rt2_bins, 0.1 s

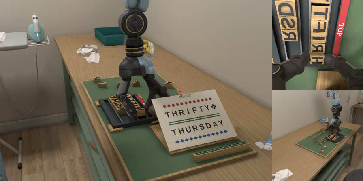R 467 175 59, 9 -11 -99, 93 36 4, 26, tips 0 -26 175, 30 111 168, 0 23 178, -30 104 172. Camera 452 -630 484, 0 91 -41, 100 0 1

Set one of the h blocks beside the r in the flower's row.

0 128 129 127 128 128 128 237 128 128 128 128 128 128 128 128 128 128 128 128
